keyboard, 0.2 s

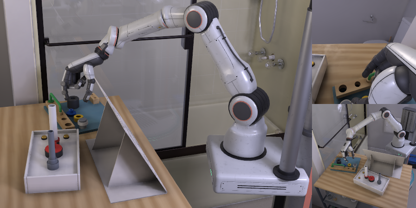R -297 751 1670, -7 90 -42, -99 0 17, 36, tips 21 27 177, 21 106 178, 9 62 105, -14 57 94, -30 55 85. Base. Camera 886, 2 42 91, 100 -4 0

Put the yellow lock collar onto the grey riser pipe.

> d1 f37 w23 k3 e2
